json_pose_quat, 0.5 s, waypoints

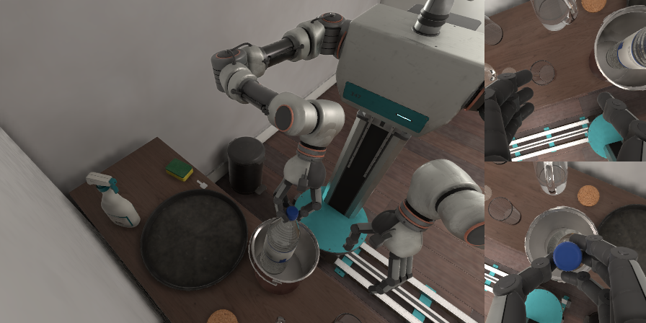R 602 9 314, 45 18 -87, 46 -89 5, 19, tips 0 -15 144, 23 14 146, 0 21 147, -23 0 140. L 589 194 299, 40 -6 -92, -38 -92 -10, 79, tips 0 50 145, 23 -47 147, 0 -47 147, -23 -47 147. Camera 919 134 895, -47 -43 -77, -68 73 0
{"right": {"position": [0.602, 0.009, 0.314], "rotation": [0.036, -0.939, -0.234, -0.248], "gripper": 0.019, "thumb": [0.000, -0.015, 0.144], "index": [0.023, 0.014, 0.146], "middle": [0.000, 0.021, 0.147], "ring": [-0.023, 0.000, 0.140]}, "left": {"position": [0.589, 0.194, 0.299], "rotation": [0.009, -0.959, 0.198, -0.204], "gripper": 0.079, "thumb": [0.000, 0.050, 0.145], "index": [0.023, -0.047, 0.147], "middle": [0.000, -0.047, 0.147], "ring": [-0.023, -0.047, 0.147]}}

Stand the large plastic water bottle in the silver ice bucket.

{"right": {"position": [0.603, 0.011, 0.298], "rotation": [0.032, -0.939, -0.235, -0.249], "gripper": 0.004, "thumb": [0.000, 0.010, 0.131], "index": [0.023, -0.002, 0.138], "middle": [0.000, -0.007, 0.134], "ring": [-0.023, 0.001, 0.140]}, "left": {"position": [0.587, 0.194, 0.300], "rotation": [0.009, -0.958, 0.198, -0.205], "index": [0.023, -0.048, 0.147], "middle": [0.000, -0.048, 0.147], "ring": [-0.023, -0.048, 0.147]}}
